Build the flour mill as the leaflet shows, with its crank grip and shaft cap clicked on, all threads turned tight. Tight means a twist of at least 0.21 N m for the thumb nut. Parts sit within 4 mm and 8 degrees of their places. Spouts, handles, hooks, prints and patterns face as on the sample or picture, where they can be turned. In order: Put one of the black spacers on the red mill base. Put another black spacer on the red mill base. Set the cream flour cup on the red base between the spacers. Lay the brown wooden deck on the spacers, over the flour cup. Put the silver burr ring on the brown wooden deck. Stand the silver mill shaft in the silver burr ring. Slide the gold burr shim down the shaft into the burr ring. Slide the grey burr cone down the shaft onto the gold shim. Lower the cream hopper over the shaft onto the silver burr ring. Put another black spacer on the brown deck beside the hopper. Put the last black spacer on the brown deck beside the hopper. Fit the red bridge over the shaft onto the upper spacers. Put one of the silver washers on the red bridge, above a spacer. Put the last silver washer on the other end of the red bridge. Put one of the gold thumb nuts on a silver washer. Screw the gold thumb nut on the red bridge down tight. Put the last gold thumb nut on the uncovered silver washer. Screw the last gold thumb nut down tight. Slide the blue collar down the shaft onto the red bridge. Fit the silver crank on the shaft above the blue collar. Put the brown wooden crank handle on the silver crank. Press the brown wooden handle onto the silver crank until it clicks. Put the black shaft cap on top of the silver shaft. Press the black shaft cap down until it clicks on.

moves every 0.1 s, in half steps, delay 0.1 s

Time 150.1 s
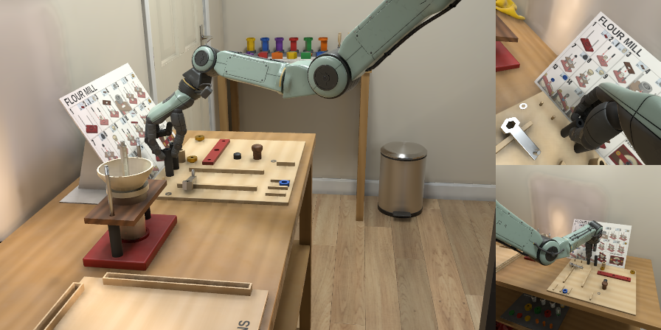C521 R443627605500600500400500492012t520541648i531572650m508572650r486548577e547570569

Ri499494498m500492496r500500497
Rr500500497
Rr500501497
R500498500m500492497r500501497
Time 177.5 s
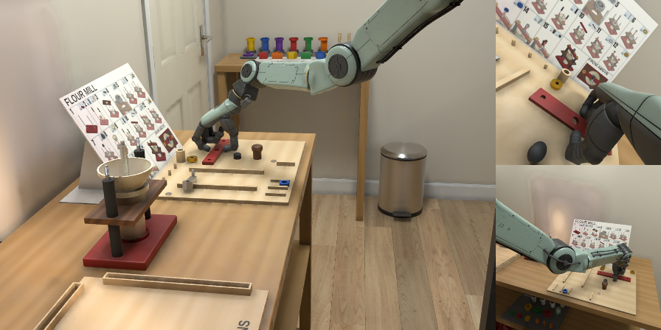C521 R472644650501600500402501520021t522529629i522584630m508552589r486548580e559568587

Rt500497500i501495500
Ri501495500
Rt500502499i500497499
Rt501512496i501492496m500500497r500501497
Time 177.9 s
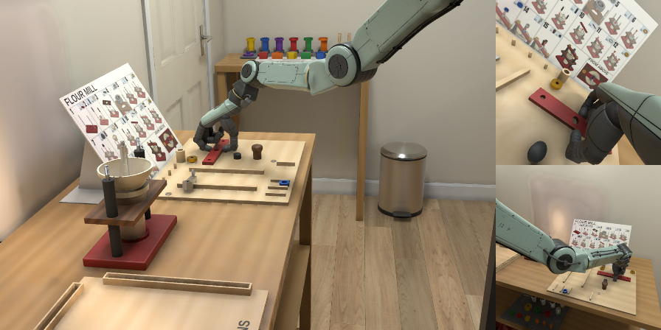C521 R472644650501600500402501520018t522528629i524578630m508552589r486548580e559568587

Rt502519493i503486493m500500496r500500496
Rt502518493i503484492m500500496
Rt502520493i503481492m500500496r500500497
Ri503481491m500500496r500500497
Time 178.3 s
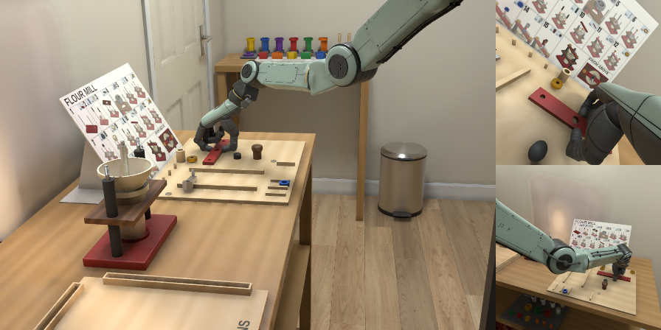C521 R473645650501600500402501520014t523532628i524578629m508552585r486548576e559568587

Rt502520492m500500496r500500497
Rm500500496r500501497
Rm500500496r500501497
R500500500
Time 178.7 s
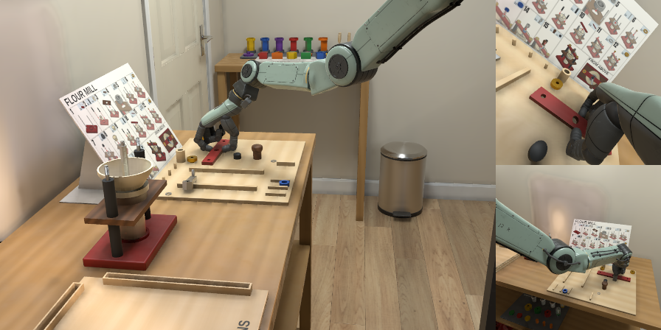C521 R473644650501600500402501520014t523532629i524578630m508552580r486549572e559568587

R500494500t501519491m500501498r500501497
R500486500
R500476500m500501498r500501498
R500456500
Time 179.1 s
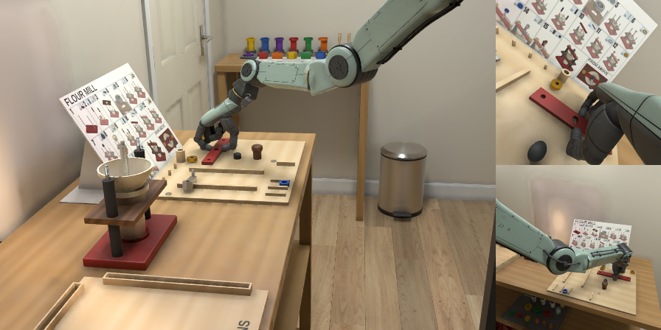C521 R473643650502600500402501520014t523533629i524578630m508553577r486550569e559569586

R500430500i503480490m500501499r500502499
R498410496
R497400488
R492404468
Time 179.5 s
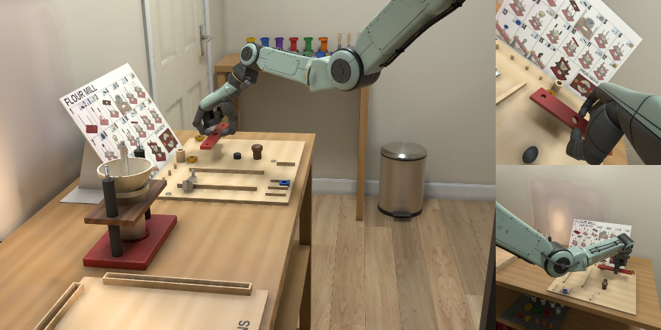C521 R473629650501600501402501520014t523533629i523578631m508554575r486552568e560571585

R484420443
R477440423
R472454410
R474466401
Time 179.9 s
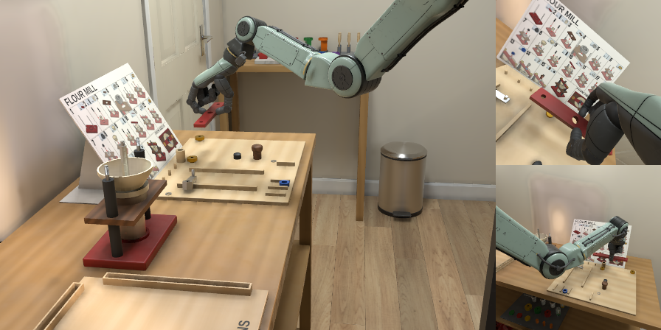C521 R470612639501600501402501520015t523533629i523578631m508554575r486552567e560574579

R474470401
R472470402498498500500
R472468402
R474470401
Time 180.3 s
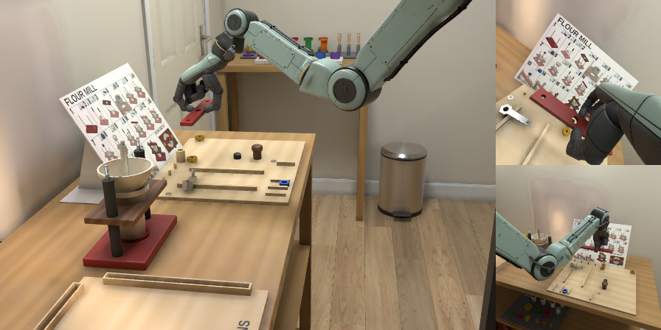C521 R463604617501600501402501520015t523533629i523578631m508554575r486552567e558579569

R472468404
R472470404
R474470403
R474468403
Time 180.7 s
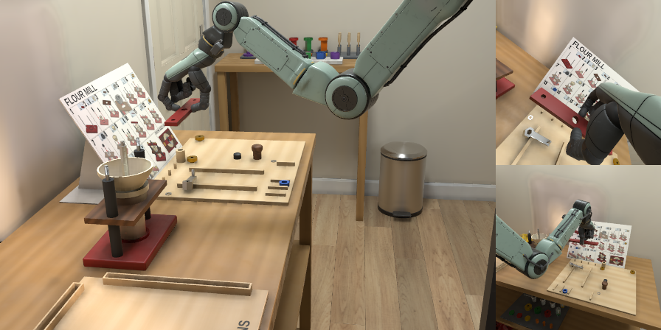C521 R457598595501600500402501520015t523533629i523578631m508554575r486552567e555580559

R474468403500498500500
R474468403
R474468401
R474470403
